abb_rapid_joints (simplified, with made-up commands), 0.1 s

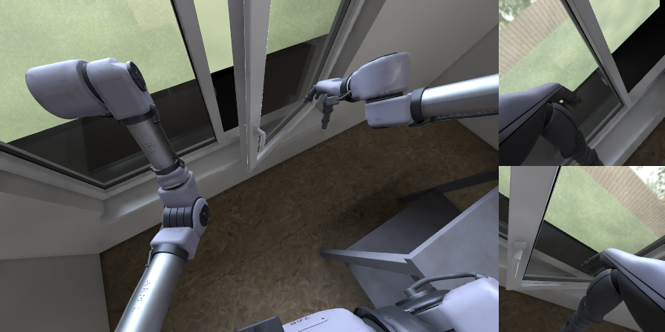R joints -25 141 124 57 -21 89, 534 -334 1128, 0 0 -100, 100 0 0, 96, tips 15 -12 123, 26 105 124, 5 106 125, -16 106 122, -40 102 103. L joints 54 -18 97 -19 -114 -2, 600 167 1166, 0 0 -100, -100 0 0, 96, tips 15 12 123, 26 -105 124, 5 -106 125, -16 -106 122, -40 -102 103. Torso joints 613. Base. Camera 218 -17 1544, 41 -12 -91, -27 -96 0
T_ROB_R: MoveAbsJ [-25.1,140.8,123.8,57.3,-20.6,88.6], v10, fine, tool0;
T_ROB_R: g_MoveTo 96.0;
T_ROB_R: Set_thumb [15.0,-12.0,123.1];
T_ROB_R: Set_index [25.9,105.4,124.4];
T_ROB_R: Set_middle [5.0,106.3,125.3];
T_ROB_R: Set_ring [-16.1,106.2,121.7];
T_ROB_R: Set_little [-39.7,102.0,103.2];
T_ROB_L: MoveAbsJ [54.0,-17.9,97.3,-18.8,-114.0,-2.4], v10, fine, tool0;
T_ROB_L: g_MoveTo 96.0;
T_ROB_L: Set_thumb [15.0,12.0,123.1];
T_ROB_L: Set_index [25.9,-105.4,124.4];
T_ROB_L: Set_middle [5.0,-106.2,125.3];
T_ROB_L: Set_ring [-16.1,-106.3,121.7];
T_ROB_L: Set_little [-39.7,-102.0,103.2];
Set_torso [612.9];
Set_base [0.0,0.0,0.0];

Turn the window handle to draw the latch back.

T_ROB_R: MoveAbsJ [-24.5,141.1,123.9,58.7,-20.5,87.7], v200, fine, tool0;
T_ROB_L: MoveAbsJ [54.5,-17.9,97.2,-18.7,-114.4,-2.4], v200, fine, tool0;
Set_torso [587.9];
Set_base [-0.1,-0.3,0.0];
